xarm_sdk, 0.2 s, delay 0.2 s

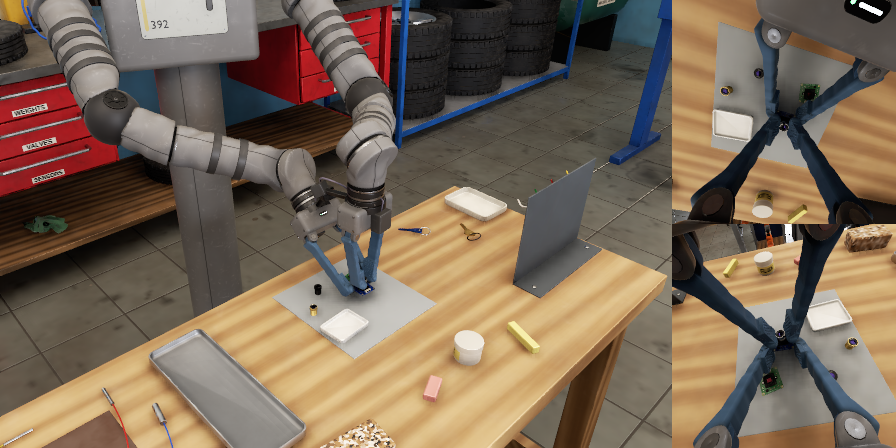R 592 209 742, 71 28 -64, 37 -93 0, 31. L 612 218 766, 0 0 -100, -51 86 0, 12. Camera 1438 -107 1414, -81 27 -52, 32 95 0
right.set_servo_cartesian([592.0, 209.4, 742.1, 179.8, -50.1, 21.9])
right.set_gripper_position(210)
left.set_servo_cartesian([611.5, 217.7, 766.2, -179.8, -0.1, -149.4])
left.set_gripper_position(85)

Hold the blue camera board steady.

right.set_servo_cartesian([592.0, 209.3, 742.1, 180.1, -50.1, 21.7])
right.set_gripper_position(0)
left.set_servo_cartesian([611.5, 217.7, 766.2, -179.8, -0.1, -86.1])
left.set_gripper_position(0)
